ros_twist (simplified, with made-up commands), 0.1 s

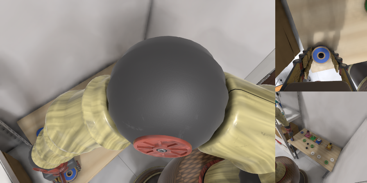R 290 469 24, 0 0 -100, 19 -98 0, 53. Base. Camera 113 351 793, 48 -30 -82, -37 -92 12

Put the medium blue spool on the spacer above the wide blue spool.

twist: {linear: {x: 0.030, y: -0.018, z: 0.071}, angular: {x: 0.00, y: 0.00, z: 0.00}}
gripper: {position: 0.042}
cmd_vel: {linear: {x: 0.000, y: 0.000}, angular: {z: 0.00}}
